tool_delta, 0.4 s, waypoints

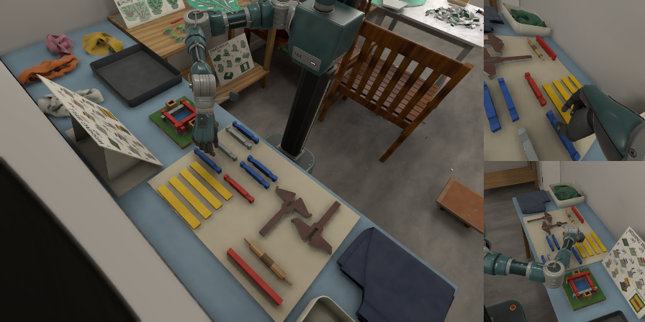R -55 721 549, 22 97 -3, -20 1 -98, 12, tips 15 28 124, 15 66 126, 6 43 74, -10 40 66, -21 39 60. Base. Camera 835, 5 82 57, 100 -6 0

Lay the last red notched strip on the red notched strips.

R564562550488500549499t500500500i500500500m500500499l500500500 B500501500
